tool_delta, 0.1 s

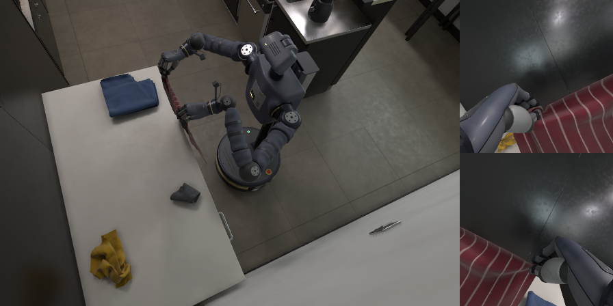R -195 1061 886, -41 79 -46, -75 -58 -33, 0, tips 17 46 124, 22 54 127, 4 48 125, -12 47 122, -28 49 110. L -100 1061 665, -61 79 2, 75 57 33, 0, tips 17 -53 119, 21 -62 127, 3 -55 123, -12 -52 121, -28 -54 110. Base. Camera 2252, 10 90 42, 99 -11 0

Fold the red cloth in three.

R501498496500500500500t505542473i497472485m501488493r500501500l500501500 L501502496500500500500t504474482i498529487m501507496r500500500l500500500 B529500500
